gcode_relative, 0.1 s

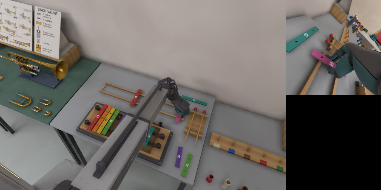R 753 126 23, 1 0 -100, 29 -96 1, 21, tips 15 28 122, 24 64 123, 6 64 123, -9 31 78, -19 32 70. Base. Camera 85 -176 1000, 48 44 -76, 68 -73 1

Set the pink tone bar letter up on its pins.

G91 G1 X0.0 Y0.0 Z0.0 A0.0 B0.0 C0.0 S5.7
M100 (thumb) 0.8 7.3 -1.6
M100 (index) -0.7 -3.3 -0.1
